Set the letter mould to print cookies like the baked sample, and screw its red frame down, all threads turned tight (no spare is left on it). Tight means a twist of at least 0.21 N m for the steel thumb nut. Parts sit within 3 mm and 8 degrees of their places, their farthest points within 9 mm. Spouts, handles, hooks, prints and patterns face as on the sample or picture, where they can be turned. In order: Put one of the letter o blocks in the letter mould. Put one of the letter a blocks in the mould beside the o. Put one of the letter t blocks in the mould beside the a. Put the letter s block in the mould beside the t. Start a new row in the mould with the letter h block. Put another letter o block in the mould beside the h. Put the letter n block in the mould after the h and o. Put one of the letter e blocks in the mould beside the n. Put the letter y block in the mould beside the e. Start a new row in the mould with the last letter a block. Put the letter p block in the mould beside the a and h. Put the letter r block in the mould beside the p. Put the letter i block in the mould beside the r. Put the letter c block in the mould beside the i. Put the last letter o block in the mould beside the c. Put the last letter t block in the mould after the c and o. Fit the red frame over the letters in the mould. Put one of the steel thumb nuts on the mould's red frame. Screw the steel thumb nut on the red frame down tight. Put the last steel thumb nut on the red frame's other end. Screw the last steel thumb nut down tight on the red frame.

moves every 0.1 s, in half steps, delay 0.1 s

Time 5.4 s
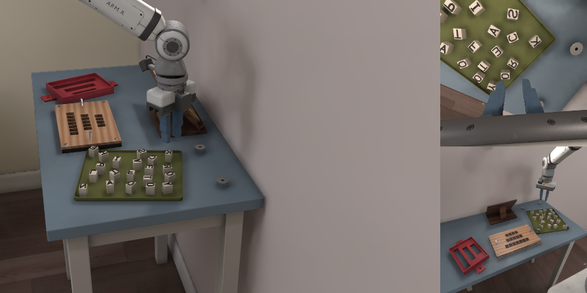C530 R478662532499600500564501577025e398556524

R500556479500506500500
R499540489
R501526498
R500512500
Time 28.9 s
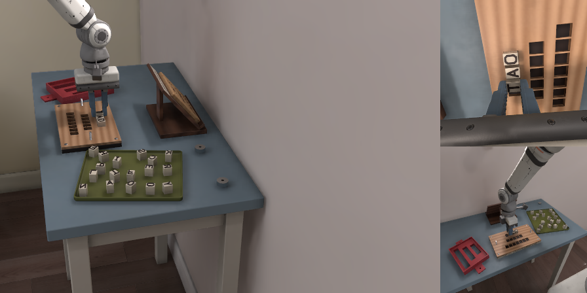C530 R424679596500600499405499469019e377551555

hold
hold
R500502500500498500510
R500502500500498500507
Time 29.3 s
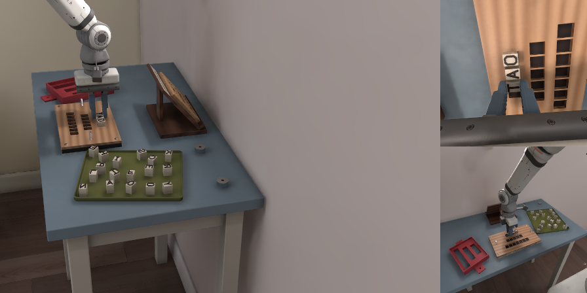C530 R424680596500600499405500469019e377551556

hold
hold
R500498500
R500490500
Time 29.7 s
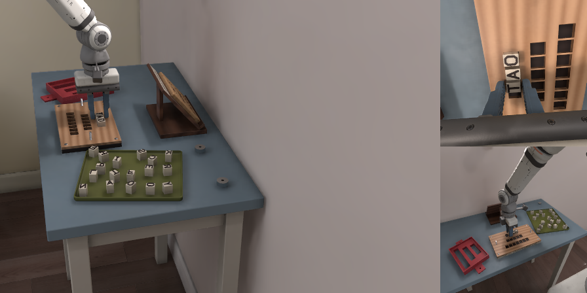C530 R424680596500600499405499468026e378551556

R500482500
R501474496
R505468491
R515466478500496500500
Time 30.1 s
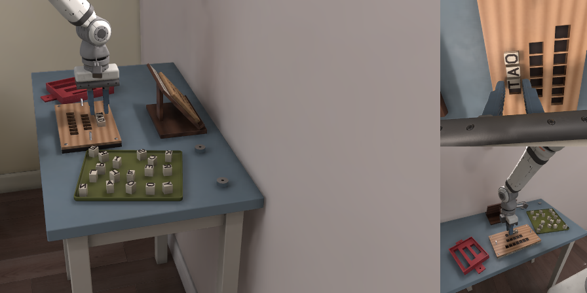C530 R424676596500600499405500469026e376550554

R529472461500492500500
R548482440500486500500
R563492421500482500500
R568498410500482500500
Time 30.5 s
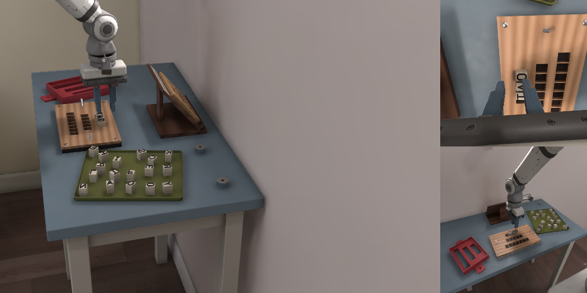C530 R432671586500600500408500461026e376547549

R569500407500482500500
R571500407500480500500
R571502407498480499500
R564508417498482499500
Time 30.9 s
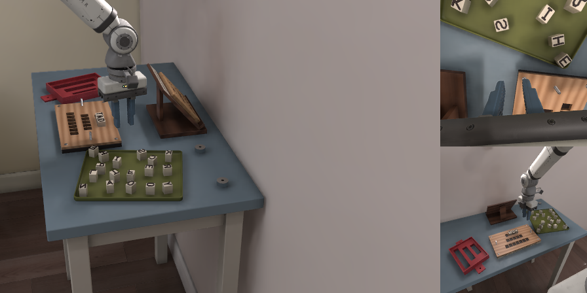C530 R447671566499600500414499449026e383549540

R553514431498484499500
R539518451500490500500
R522520469500494500500
R511516487
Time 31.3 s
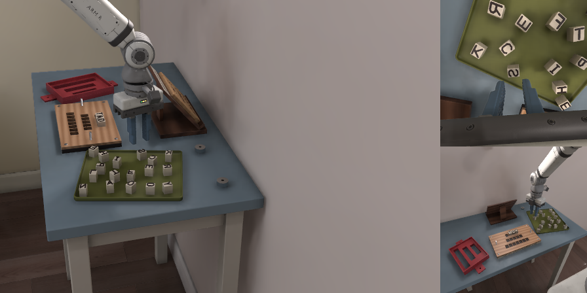C530 R457674553499600500420499441026e391552534

R503512497
hold
hold
hold
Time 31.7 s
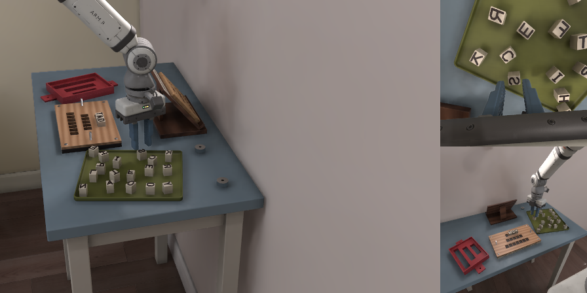C530 R458676552499600500420499440026e393554534

hold
R498508499
R498516499
R498522499
R498520499
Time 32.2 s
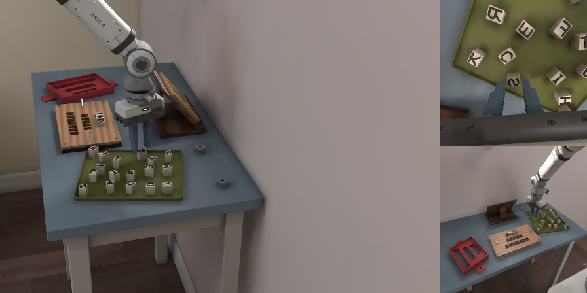C530 R458678552499600500420499440026e394554534

R500516500
R500512500
hold
hold
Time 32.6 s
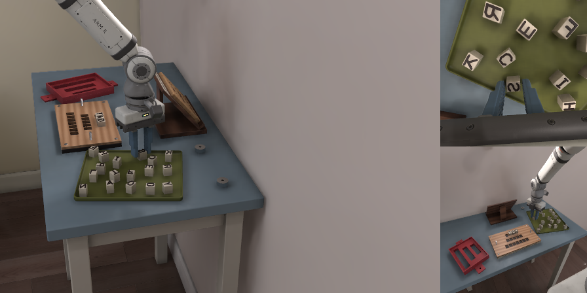C530 R458682552499600500420499440026e396556535

R500498500500502500486
hold
hold
hold
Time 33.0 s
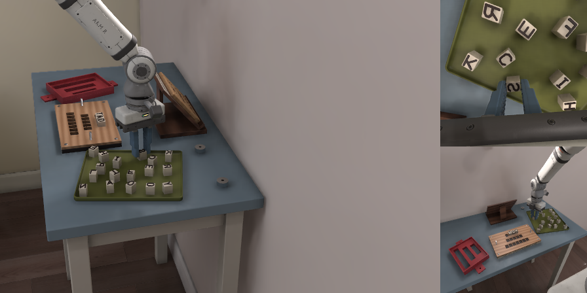C530 R458682552499600500420499441020e396556535

hold
hold
hold
R500500500500498500490
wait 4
R500492500
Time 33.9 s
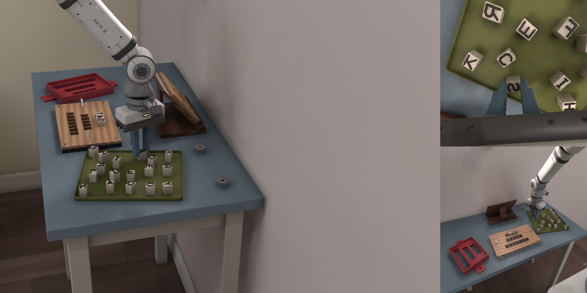C530 R458682552499600500420499440019e396556535

R500480500
R497468501501502498500
R494460506
R482456524500504500500
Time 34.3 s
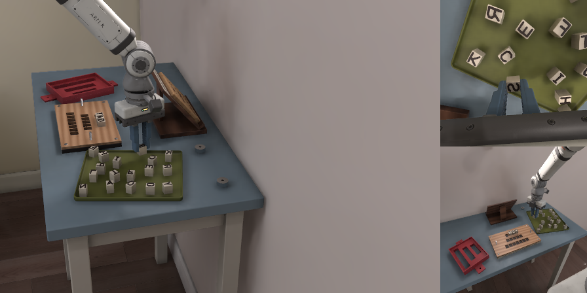C530 R457677552500600500420500441019e393554534

R470458543499508502500
R454470565500512500500
R440482582500516500500
R431492593500518500500
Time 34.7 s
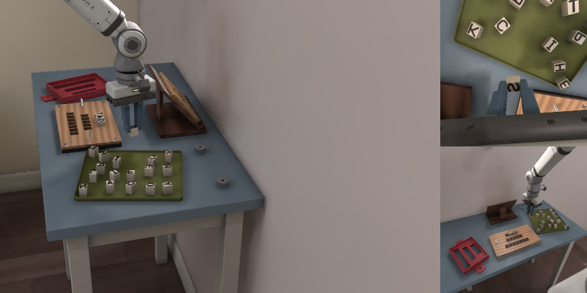C530 R450669563500600500416500446019e386549537

R429498597499518502500
R429500599501518503500
R429500597502520501500
R431502591500518500500
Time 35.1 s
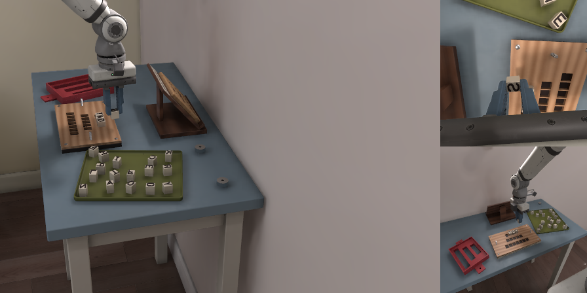C530 R435669584499600499409499458019e378547545

R439506581500516500500
R455516563502512501500
R470524541502508501500
R485528520
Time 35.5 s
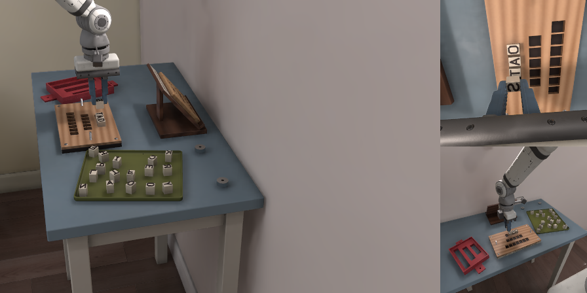C530 R423671599500600499405500468019e373548553

R495526509
R499522502
R501516498
hold
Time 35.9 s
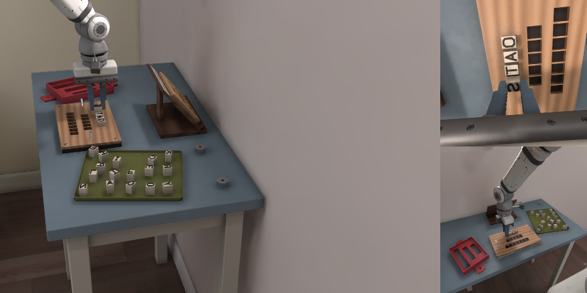C530 R422676601500600499405499469019e375550557

hold
hold
R500502500500502500500
R502504501
R502506501
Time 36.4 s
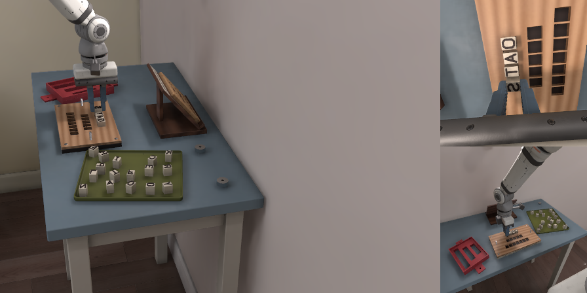C530 R422677601500600499405499470019e376551557

R500508500
R498510499
R498510499
R500508500
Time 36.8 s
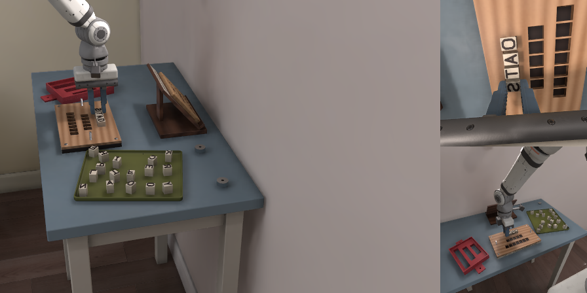C530 R422679601500600499405499470019e376551558

hold
hold
R500500500500500500510
R500500500500500500507
hold
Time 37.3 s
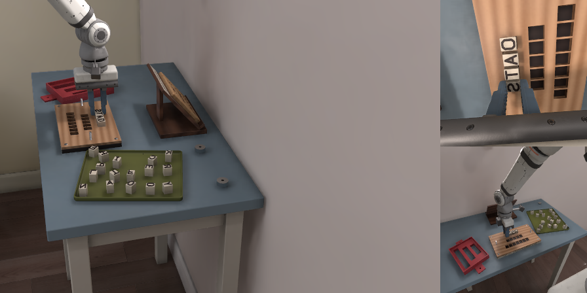C530 R422680601499600499405499470019e377552558

hold
R500496500
R500488500
R501478498
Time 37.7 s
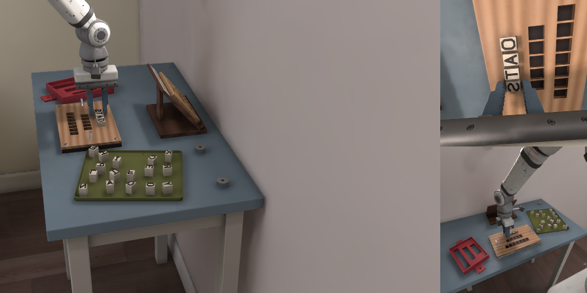C530 R422679601499600499405499470026e377552558

R501470496
R504466482500496500500
R510468463500492500500
R514478437500488500500
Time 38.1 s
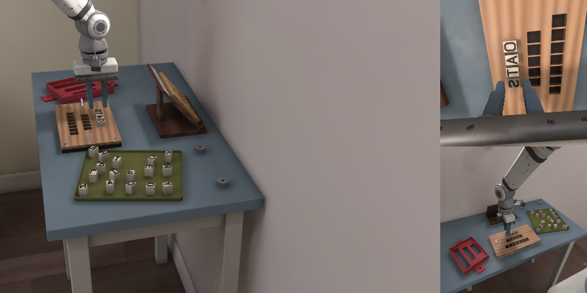C530 R423674599500600499405499469026e374549555

R521488414500484500500
R524496398500480500500
R527500389500478500500
R527500387498476499500
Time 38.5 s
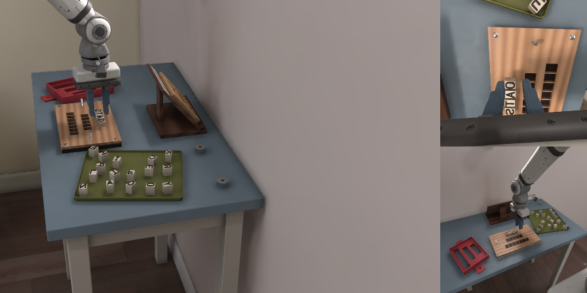C530 R427671583500600500409500458026e373545545

R528500385498476499500
R526504393498478499500
R524512405500482500500
R519518428500486500500
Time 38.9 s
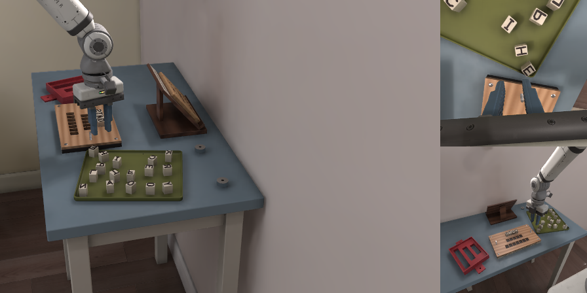C530 R432671559500600500418500443026e375543535

R511520453498490499500
R506518475
R503514490
R501508498
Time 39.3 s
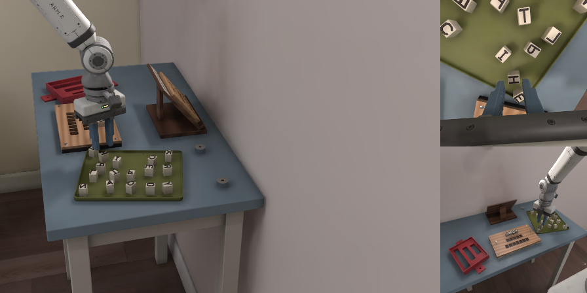C530 R435675547500600500422500437026e378544531

R500504500
hold
R500500500
hold
R500504500
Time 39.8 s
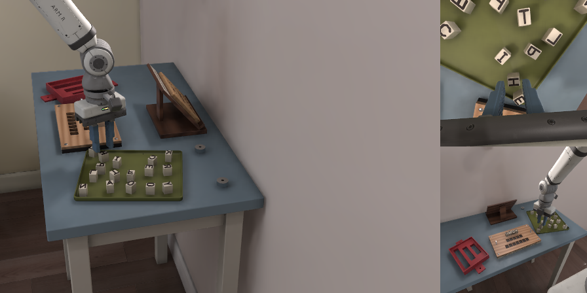C530 R435676547500600500422499437026e379545531

R500512500
R501518498
R501520498
R500518500
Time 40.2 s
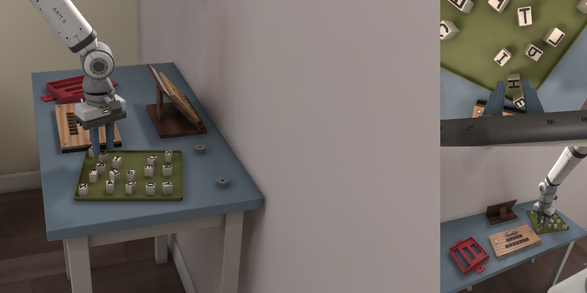C530 R435678547500600500422499437026e381546532

R500514500
R500508500
hold
hold
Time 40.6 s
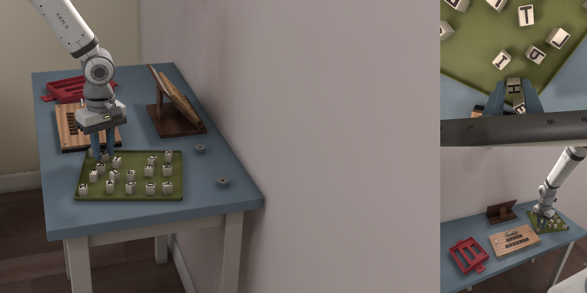C530 R435681547500600500422499437026e383547532

R500500500500500500486
hold
hold
hold
hold
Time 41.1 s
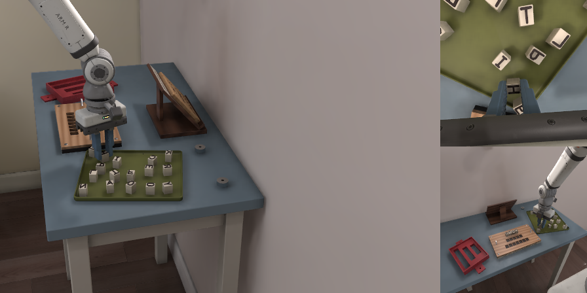C530 R435682547500600500422499437019e383547532

hold
R498490499500500500490
R497480501
R497468503
R497460510500502500500
R487456527499508502500
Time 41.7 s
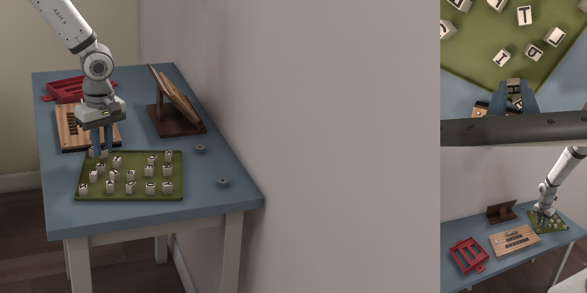C530 R435678547500600500422500437019e380545532

R475458551499516502500
R463470578500524500500
R452482598500530500500
R448496605502532501500
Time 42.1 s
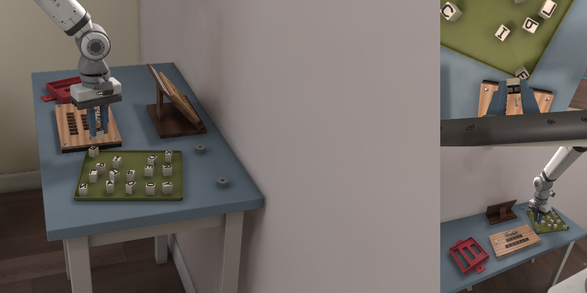C530 R430670558499600499416499446019e373542534

R452506598502530501500
R463516576502522501500
R475524553502516501500
R487528527
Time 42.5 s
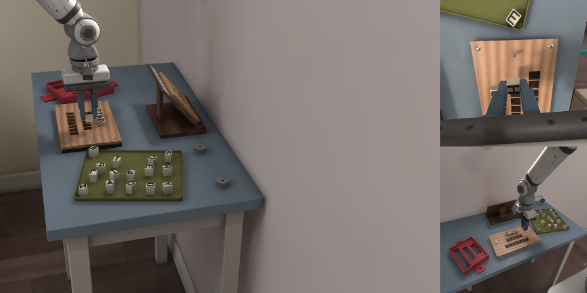C530 R420670577500600499406499465019e369543542

R495528509
R500522500
R500516500
R500508500
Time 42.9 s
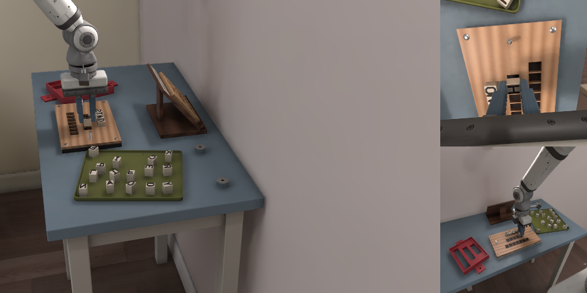C530 R419676581499600500405499468019e372545546

hold
hold
hold
R501500498494502498500
R501502498487502496500
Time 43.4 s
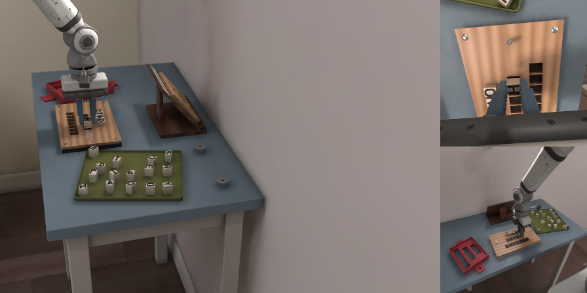C530 R419677581499600500405499468019e373545547

R501504498487500494500
R500508500
R499510497498500499500
R500510500
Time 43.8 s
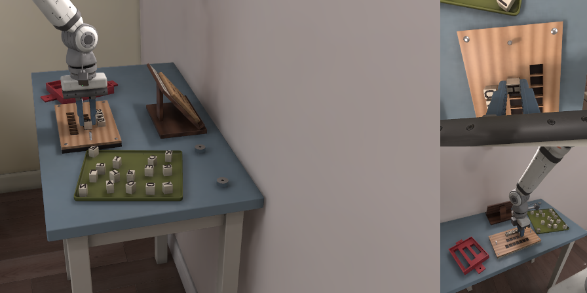C530 R419678581503600493405500469019e373546549

R500512500
hold
R500500500500500500500
hold
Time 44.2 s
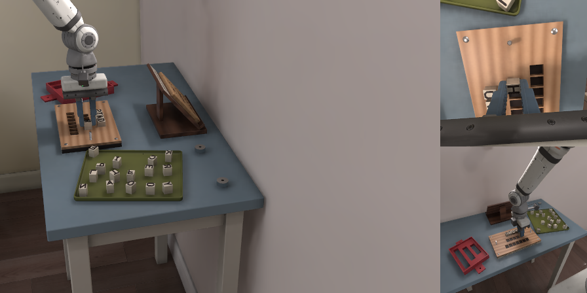C530 R419678581502600492405500469019e373546549

hold
hold
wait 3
R499498497
R499496497
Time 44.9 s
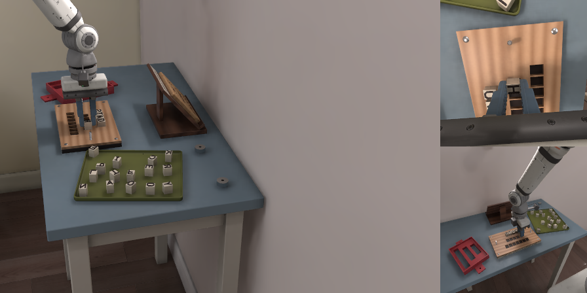C530 R419678581502600492405500469019e373546549

hold
R500498500502498501500
R500504500
R501508498
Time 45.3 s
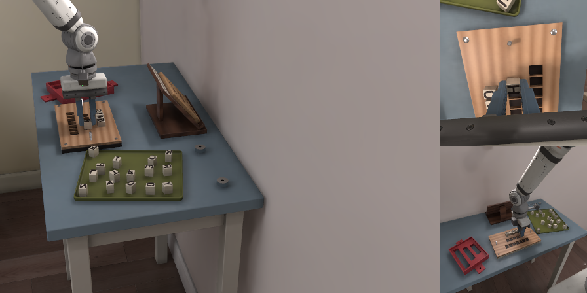C530 R419678581502600493405500468019e373546549

R500510500
R500514500
hold
R502500501
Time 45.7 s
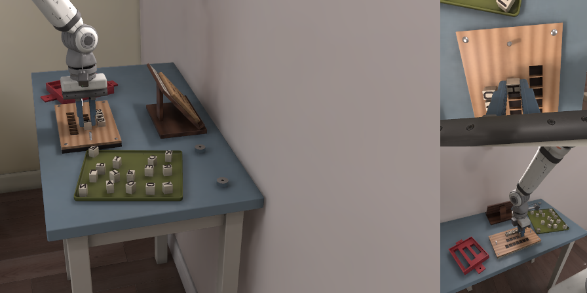C530 R419678580502600492405500468019e373546549

hold
hold
hold
hold
